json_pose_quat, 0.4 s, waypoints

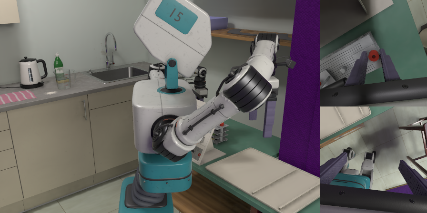R 342 -147 406, 0 0 -100, 0 -100 0, 128. L 288 708 118, 0 0 -100, -22 98 0, 31. Base. Camera -12 -1095 821, 3 94 -34, 100 -5 -2
{"right": {"position": [0.342, -0.147, 0.406], "rotation": [0.000, -1.000, 0.000, 0.000], "gripper": 0.128}, "left": {"position": [0.288, 0.708, 0.118], "rotation": [0.001, 0.108, -0.994, 0.001], "gripper": 0.031}, "base": [0.000, 0.000, 0.000]}

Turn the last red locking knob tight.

{"left": {"position": [0.289, 0.708, 0.117], "rotation": [0.001, 0.109, -0.994, 0.000], "gripper": 0.016}}
